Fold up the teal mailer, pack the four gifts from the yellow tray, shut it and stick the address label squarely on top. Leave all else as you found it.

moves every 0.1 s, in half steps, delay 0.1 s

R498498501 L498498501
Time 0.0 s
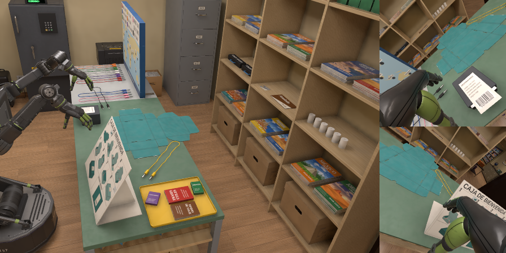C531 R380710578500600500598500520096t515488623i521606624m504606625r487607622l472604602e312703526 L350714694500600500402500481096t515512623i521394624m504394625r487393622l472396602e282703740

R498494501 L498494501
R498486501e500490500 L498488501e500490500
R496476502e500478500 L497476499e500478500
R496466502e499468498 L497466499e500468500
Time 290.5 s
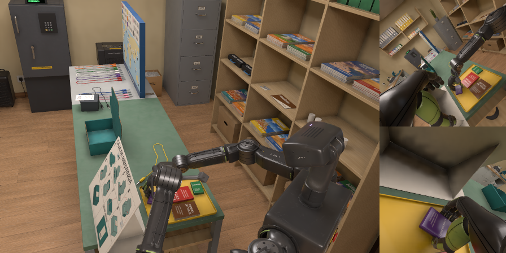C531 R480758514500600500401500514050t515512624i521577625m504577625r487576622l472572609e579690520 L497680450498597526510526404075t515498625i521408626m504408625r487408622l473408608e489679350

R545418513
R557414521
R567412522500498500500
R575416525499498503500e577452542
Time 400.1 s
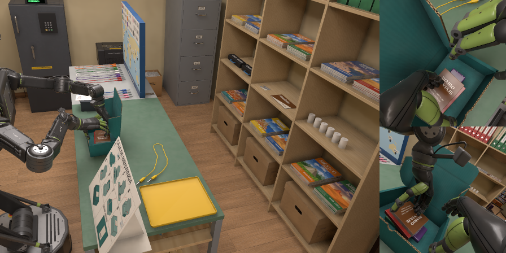C531 R396730596519592533578465552080t515499625i521594626m504594625r487595621l473595607e372692491 L392741622455588486411455503080t515501624i521406625m504405625r487403621l472404607e330701673

Lr499492500
hold
Rm499502501
R498498501 L492516502498500505500t500509500i500492500m499481498r500484498l500493497
R492494497 L487506502500500500500t500511499i500491500m499476497r500479497l500492496
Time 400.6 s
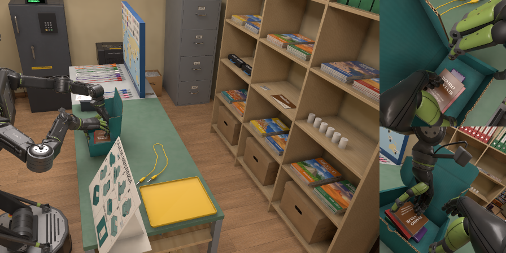C531 R396730597519592533578465552080t515499625i521594626m504594625r487595621l473595607e372692491 L392741622455588486411455503080t515501624i521406625m504405626r487404621l472404607e330701673

R486490494 L483496502501502497500m499474496r500479497e489494519
R483484493498502501500m501499500 L480490505501504493500t500504499i500496499m499479496r500483496l499495497e487496522
R480478496496504502500 L479482506503508487500r500496499e482498527
R478470496496508502500 L473476509503512483500m500497499r500505502
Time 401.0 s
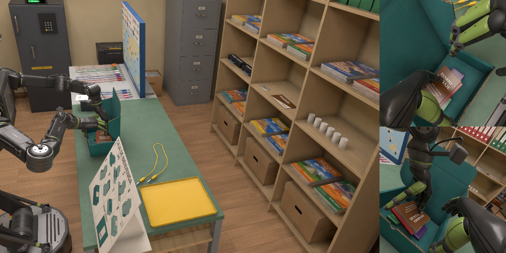C531 R394728595519593532579466551081t515499625i521594626m504595626r487595621l473595607e372691490 L389739622460591489408460504096t515512623i521395625m503380622r487381618l472397603e328700676

R475462499494510501500 L469474513504514480500m501511503r500509503
R477446507490512503500 L463476516502518477500m501514503
R483438515488514504500e531458554 L462478519503522474500m500512503r500506501
R487438520488512504500e529452555 L463478521503522474500m500506501r500504501
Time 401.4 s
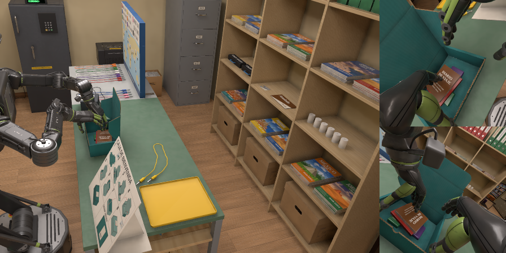C531 R390719595519595526584470546081t515499625i521594626m504594626r487595621l473595607e375687495 L384734625475597495404476515096t515512623i521394624m504390625r487389621l472398603e322700684

R492440520489510505500e523454555 L463478521503522474500
R495444521491508504500e518460549 L462482521502522477500r500501500
R500444522493506504500 L462484526500522478500
R504444525491504504500 L459490534496526479500
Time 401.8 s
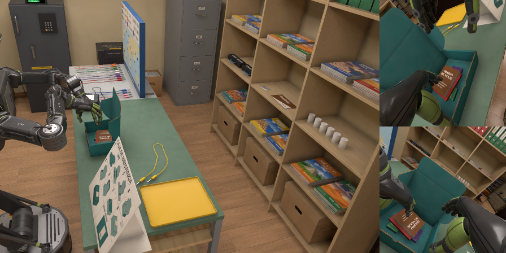C531 R389706599518597518588476542081t515499625i521595626m504594626r487595621l473595607e380678506 L377730630493600500405493530096t515512623i521394624m504393625r488393622l472398603e311700694

R505442529492502506500 L454494547495528480500
R506440530492502506500 L453494562494526483500
R509442531491502504500 L454496570495524489500
R511444530493502504500 L459500574495520494500
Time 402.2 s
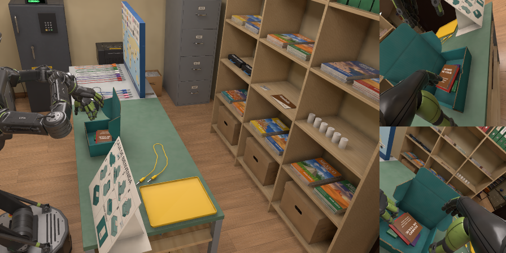C531 R390694606514598511589483542081t515499625i521595626m504594626r487595621l473595607e382669516 L368729641507600497413507548096t515512623i521394624m504394625r488393622l472398603e291699704

R515446530494502505500 L464502580496514496500
R523454533494502505500e495464545 L471504586499512498500
R530464534494502505500 L489506586502514499500
R538472535495502507500 L512510574502518499500
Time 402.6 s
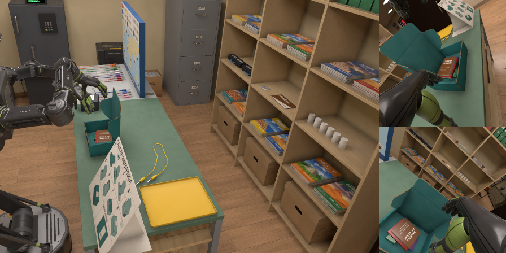C531 R395684613510599505590489541081t515499625i521595626m504594626r487595621l473595607e382661526 L361730659509599494419511558096t515512623i521394624m504394625r488393622l472398603e272695710

R543478537496502506500 L538512562504522498500
R550486538498504505500 L552516546506524499500
R552494537498504505500 L564514535506526499500
R546502533498502505500 L574516528507528496500
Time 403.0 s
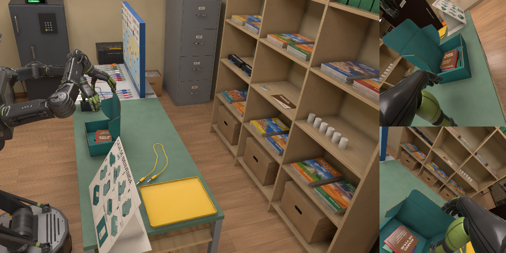C531 R403681621505600502592495540081t515499625i521595626m504594626r487595621l473595607e381658536 L368733671509599495428510569096t515512623i521394624m504394625r488393622l472398603e276697709

R537514529498502505500 L584518525507530496500
R528526520 L592518523509532496500
R517536512500500500500 L589518521509532496500e615494449
R506540504 L576516518507528496500e603484446
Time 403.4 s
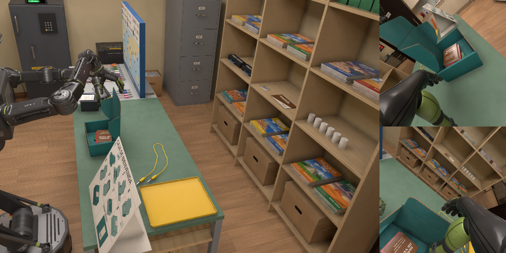C531 R412685628500600500592500539081t515499625i521595626m504594626r487595621l473595607e380660545 L389738679510599497448508585096t515512623i521394624m504394625r488393622l472398603e297701702

R496540497 L566512516507522496500
R496534496 L553510512505518497500
R496520496 L528504506504510498500
Re500498500
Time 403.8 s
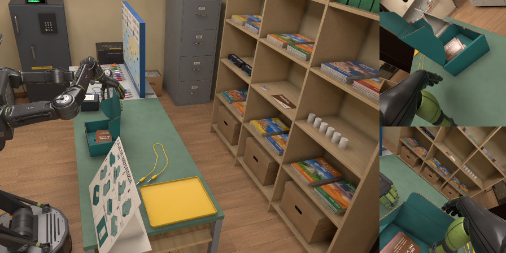C531 R412693628500600500592500539081t515499625i521595626m504594626r487595621l473595607e381665544 L402741682511599498463506593096t515512623i521394624m504394625r488393622l472398603e317697690

hold
hold
hold
hold
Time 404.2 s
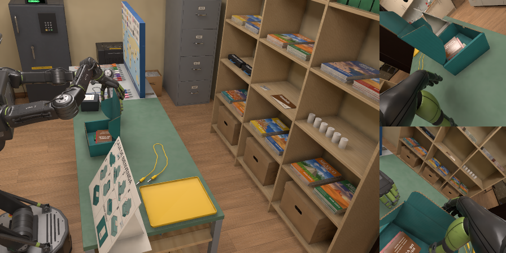C531 R412693628501600500592500539081t515499625i521595626m504594626r487595621l473595607e381664544 L402741682512599499463506593096t515512623i521394624m504394625r488393622l472398603e319696689

R500498496
R499496494 L499496494
R497496495 L497496495
hold
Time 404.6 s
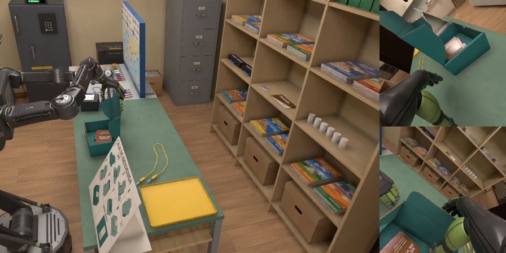C531 R412693628500600500592500539081t515499625i521595626m504594626r487595621l473595607e381664543 L402741682512599499463505593096t515512623i521394624m504394625r488393622l472398603e319696689

hold
R498498496
R485498492
R463496485
R446496478
